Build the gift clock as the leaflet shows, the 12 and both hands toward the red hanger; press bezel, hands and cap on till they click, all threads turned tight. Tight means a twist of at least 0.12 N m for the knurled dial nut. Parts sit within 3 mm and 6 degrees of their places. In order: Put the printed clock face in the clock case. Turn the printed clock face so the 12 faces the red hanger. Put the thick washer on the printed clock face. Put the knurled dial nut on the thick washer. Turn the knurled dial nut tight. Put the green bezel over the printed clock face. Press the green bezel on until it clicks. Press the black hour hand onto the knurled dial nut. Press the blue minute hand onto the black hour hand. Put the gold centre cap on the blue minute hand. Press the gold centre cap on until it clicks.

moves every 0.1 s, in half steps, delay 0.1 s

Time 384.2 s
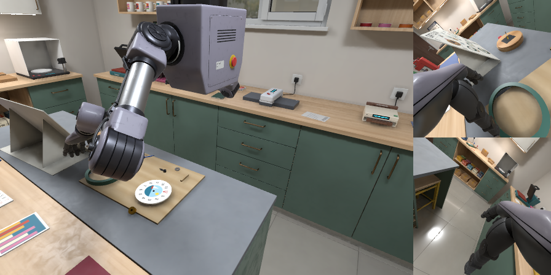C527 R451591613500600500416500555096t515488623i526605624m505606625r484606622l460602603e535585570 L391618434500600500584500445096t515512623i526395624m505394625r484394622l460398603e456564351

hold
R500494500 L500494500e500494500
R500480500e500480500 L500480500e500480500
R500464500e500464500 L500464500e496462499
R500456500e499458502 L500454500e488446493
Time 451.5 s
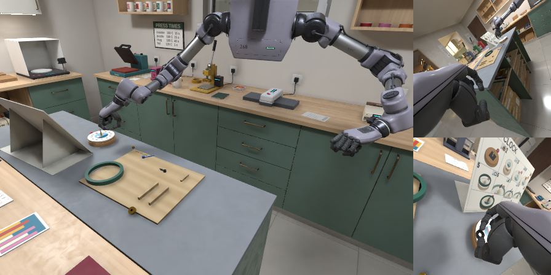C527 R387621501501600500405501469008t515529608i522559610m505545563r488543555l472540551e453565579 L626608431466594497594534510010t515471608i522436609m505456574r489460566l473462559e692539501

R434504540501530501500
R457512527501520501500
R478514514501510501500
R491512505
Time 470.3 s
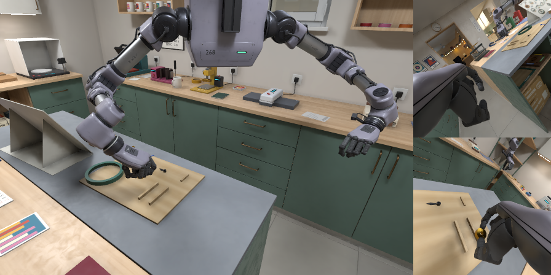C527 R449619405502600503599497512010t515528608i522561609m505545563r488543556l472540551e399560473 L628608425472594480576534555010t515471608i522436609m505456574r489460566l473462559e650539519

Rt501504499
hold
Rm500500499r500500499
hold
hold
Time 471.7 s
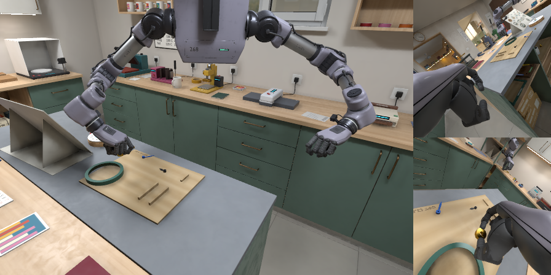C527 R416619444503600502599497490010t515528608i522561609m505545563r488543556l472540551e382560522 L596608426469594487586534538010t515471608i522436609m505456574r489460566l473462559e638539513

B445477431
B450479437
B457481445
B467485457
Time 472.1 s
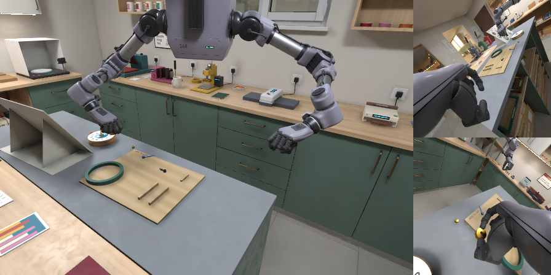C527 R393619489503600502595497469010t515528608i522561609m505545563r488543556l472540551e376560572 L565608433467594494592534519010t515471608i522436609m505456574r489460566l473462559e624539509

Rt501504499 B477490469
Rm500500501r500500501 B488495484
hold
hold
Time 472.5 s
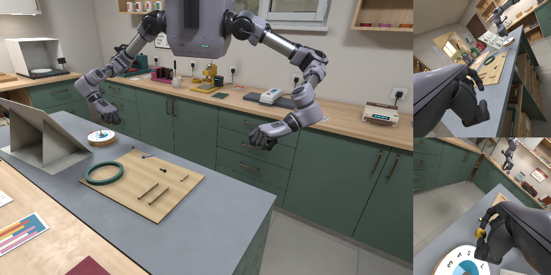C527 R386619511504600501592497460010t515528608i522561609m505545563r488543556l472540551e377560595 L552608439466594497594534510010t515471608i522436609m505456574r489460566l473462559e618539508

hold
hold
hold
hold
R487500501500490500500
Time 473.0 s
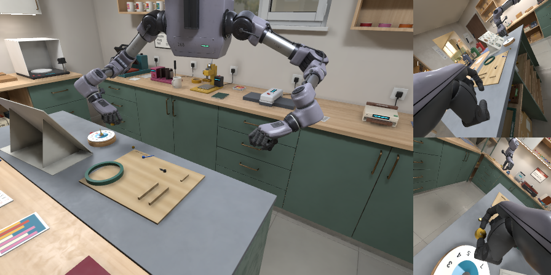C527 R386619511504600501592497460010t515527608i522561609m505545563r488543556l472540551e377561595 L552608438466594497594534510010t515471608i522436609m505456574r489460566l473462559e618539508

R472502501500480500500
R455504500501468502500
R446506499501460502500
R445506498503460500500
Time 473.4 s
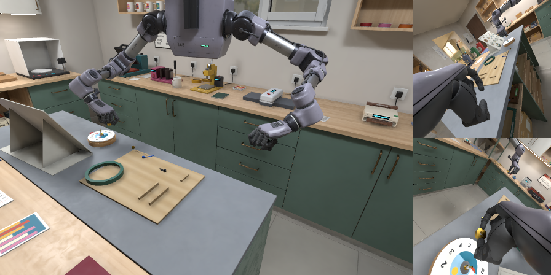C527 R382620511503600502595498470010t515527608i522561609m505545563r488543556l472540551e377563590 L552608438466594497594534510010t515471608i522436609m505456574r489460566l473462559e618539508

R449510499503464500500t501506498i499495497
R464514502501474502500t501507498i499494497m500500499r500500499
R483516502501486502500t502508497i500493496
R493514501501494502500t502507498i500493497l500500499
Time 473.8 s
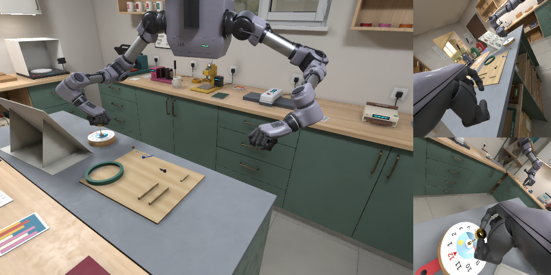C527 R370622511502600503600498499010t515528608i522561609m505545563r488543556l472540551e378567578 L552608438466594497594534510010t515471608i522436609m505456574r489460566l473462559e618539508

Rt502505498i500494497
Rt501504499i500496498
hold
hold
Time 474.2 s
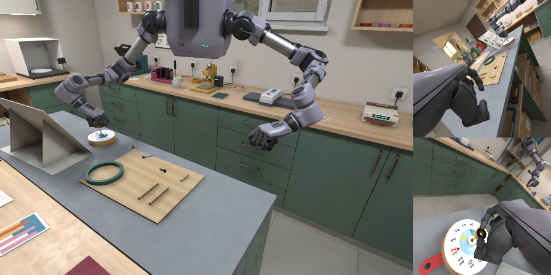C527 R369624511502600504600498502010t516528608i522561609m505545563r488543556l472540551e380569576 L552608438466594497594534510010t515471608i522436609m505456574r489460566l473462559e618539508

R500514500500500503500l500500501
R499526498497500505500
R502528499
R500524500
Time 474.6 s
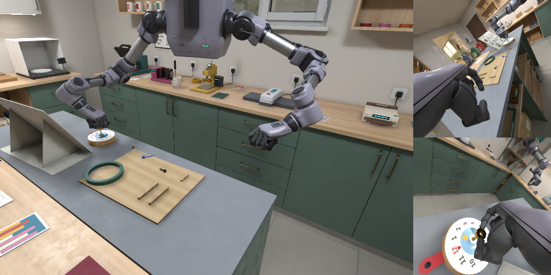C527 R369626511500600503600499502010t515528608i522561609m505545563r488543556l472540551e381570576 L552608438466594497594534510010t515471608i522436609m505456574r489460566l473462559e618539508

R500518500
R498512501
R500506500
hold
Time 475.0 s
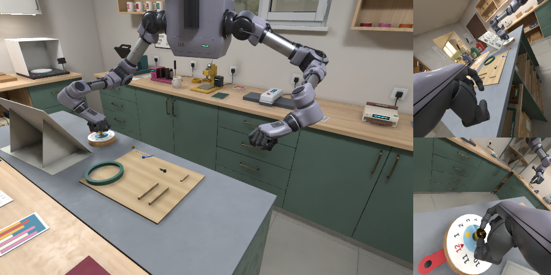C527 R369631511499600502600500502010t515527608i522561609m505545563r488543556l472540551e383572575 L552608438466594497594534510010t515471608i522436609m505456574r489460566l473462559e618539508

R500502500
hold
R500500500
hold
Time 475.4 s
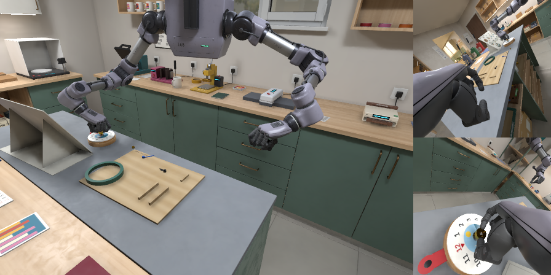C527 R369631511499600502600501502010t515527608i522561609m505545563r488543556l472540551e384572575 L552608438466594497594534510010t515471608i522436609m505456574r489460566l473462559e618539508

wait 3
R500502500
hold
R502504499
R500506500
R500506500
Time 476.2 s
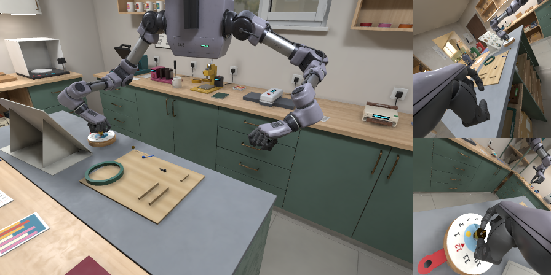C527 R369632511499600502600501502010t515527608i522561609m505545563r488543556l472540551e384573574 L552608438466594497594534510010t515471608i522436609m505456574r489460566l473462559e618539508

R500506500
R500506500497500500500
R500504500496504498500
R500502500496522498500
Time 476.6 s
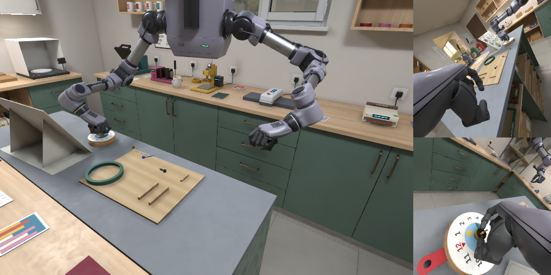C527 R369633511499600502600501502010t515527608i522561609m505545563r488543556l472540551e384573574 L552608438466594497594534510010t515471608i522436609m505456574r489460566l473462559e618539508

R497502500498548501500t501505498i500495498r500500501
R496504501500578500500t501507498i499494497
R496504501500600500500t501508498i499492497
R494502502500610500500t501509497i499491496
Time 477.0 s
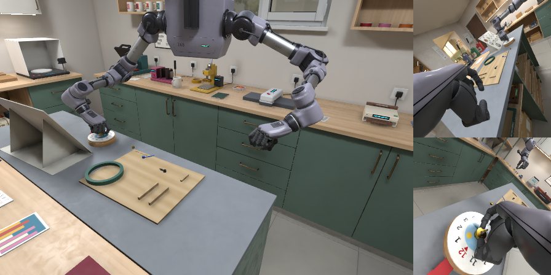C527 R369634511500600501594501467010t515528608i522561609m505545563r488543556l472540551e380568585 L552608438466594497594534510010t515471608i522436609m505456574r489460566l473462559e618539508

R495502504497612500500t502511497i499489495r500500499
R497502503497602500500t502512496i499488494l500500499
R498502504498594501500
R500504503498594501500t502511496
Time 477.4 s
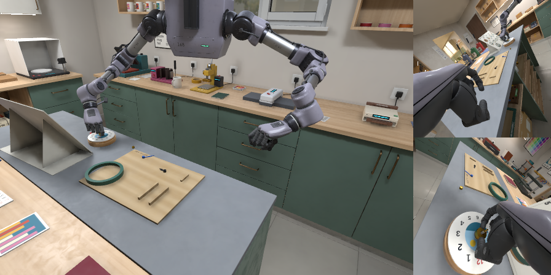C527 R368634511500600501541501409009t515529608i522561609m505545563r488543556l472540551e379557604 L552608438466594497594534510010t515471608i522436609m505456574r489460566l473462559e618539508

R501504504498594501500
R501502504498600501500t503510497i499489495
R501502504498606501500
R501504504501610502500
